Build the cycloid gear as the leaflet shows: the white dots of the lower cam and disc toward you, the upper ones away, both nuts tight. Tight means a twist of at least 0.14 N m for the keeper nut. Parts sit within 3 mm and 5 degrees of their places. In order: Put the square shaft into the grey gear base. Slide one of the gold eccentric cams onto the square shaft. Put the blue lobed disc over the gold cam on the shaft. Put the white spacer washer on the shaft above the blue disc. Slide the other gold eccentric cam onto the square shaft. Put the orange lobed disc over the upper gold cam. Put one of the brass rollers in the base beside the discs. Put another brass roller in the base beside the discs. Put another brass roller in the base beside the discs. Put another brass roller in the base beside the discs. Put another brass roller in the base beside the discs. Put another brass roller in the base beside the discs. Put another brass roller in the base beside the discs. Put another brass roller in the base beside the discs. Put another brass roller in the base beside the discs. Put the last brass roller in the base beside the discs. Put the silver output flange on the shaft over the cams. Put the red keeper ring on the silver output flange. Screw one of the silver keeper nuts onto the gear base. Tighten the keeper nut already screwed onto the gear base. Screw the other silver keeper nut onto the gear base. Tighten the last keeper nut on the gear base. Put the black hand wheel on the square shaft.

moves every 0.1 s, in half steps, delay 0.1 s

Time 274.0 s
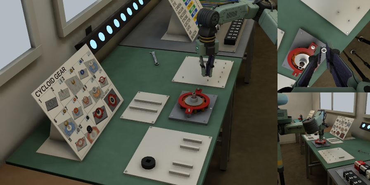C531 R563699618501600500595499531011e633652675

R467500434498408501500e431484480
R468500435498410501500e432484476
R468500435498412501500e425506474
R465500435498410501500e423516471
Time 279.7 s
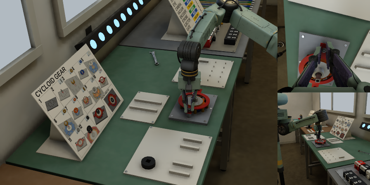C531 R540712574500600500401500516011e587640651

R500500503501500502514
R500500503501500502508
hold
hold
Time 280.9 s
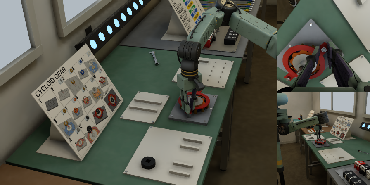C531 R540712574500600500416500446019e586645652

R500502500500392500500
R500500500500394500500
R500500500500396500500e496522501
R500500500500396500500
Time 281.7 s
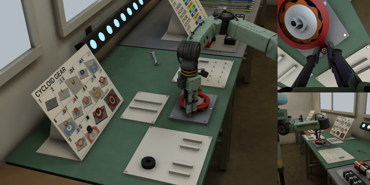C531 R540712574500600500557500418019e584656653

R500500500500392500500e496516498
R499500498500392500500
R500500500500396500500e497516500
R500500500500394500500
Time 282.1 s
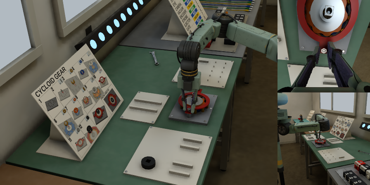C531 R540712574500600500599500484019e583660653

R500500500500394500500e497514500
R500502500500392500500
R502500499500394500500e497508497
R500500500500392500500
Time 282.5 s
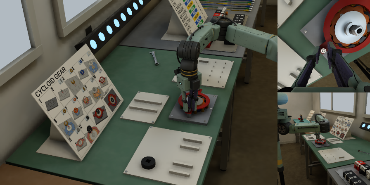C531 R540712574501600500580500560019e583663653

R500498500500392500500e497508497
R500500500500396500500
R500502500500398500500e504482505
R500500500500416500500e504468502
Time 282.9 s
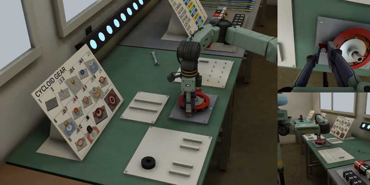C531 R540712574500600500512500599019e582666653

R501500502500440500500
R500502500500468500500
R500498500500490500500
R500498500
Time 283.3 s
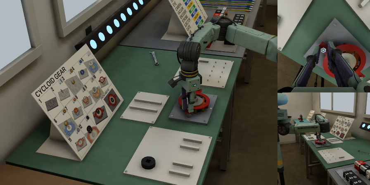C531 R540712574500600501466500594019e583663653

R500500500500500500489
hold
hold
hold
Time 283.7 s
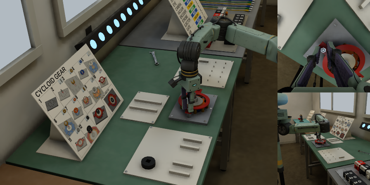C531 R540712574500600501464500593015e583663653

hold
hold
R500500503500504500496
R500500503500524500500
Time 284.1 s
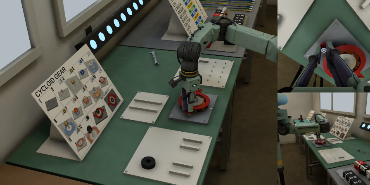C531 R540712574500600500464500593012e583663653

R500500503500548500500e503486500
R500500503500576500500
R500500503501596502500
R500500503503606500500e502480499
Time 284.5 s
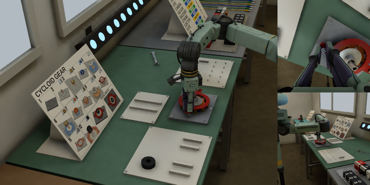C531 R540712574500600499498501600011e583661653

R500500503502610499500
R500500503502610499500e503478500
R500500503502608499500
R500500503500610500500e504476499
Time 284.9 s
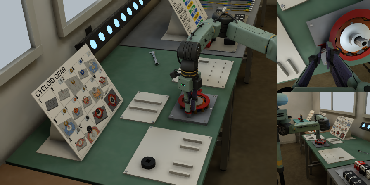C531 R540712574500600500570500571011e584658653

R500500503500608500500
R500500503502608499500
R501500502502610499500e503476497
R501500502502606499500
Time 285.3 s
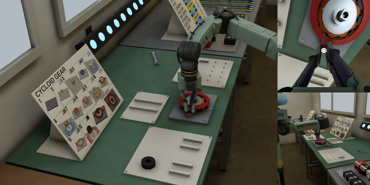C531 R540712574500600500600500496011e584654653

R501500502502610499500e503470495
R501500502502610499500
R501500502500610500500e506470495
R501500502500606500500
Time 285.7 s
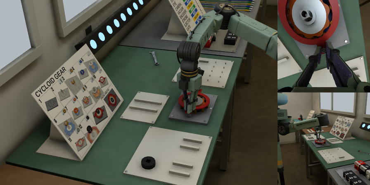C531 R540712574500600500565500424011e585648652

R501500502500608500500
R501500502500606500500e506472495
R500500500502608499500
R500500500502608499500e499486493
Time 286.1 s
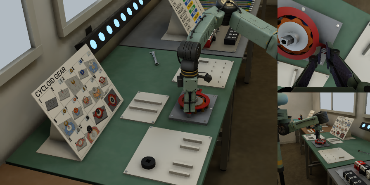C531 R540712574500600500491500400011e587642652

R498500501500608500500e500502500
R498500501501608502500
R498500501501606502500e498506501
R498500501500608500500
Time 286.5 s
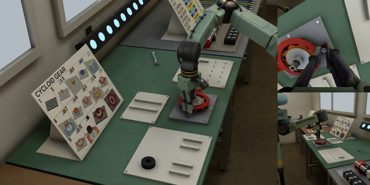C531 R540712574500600500421500438011e587640651

R498500501500604500500
R498500501501586502500
R498500501501562502500
R498500501501532502500
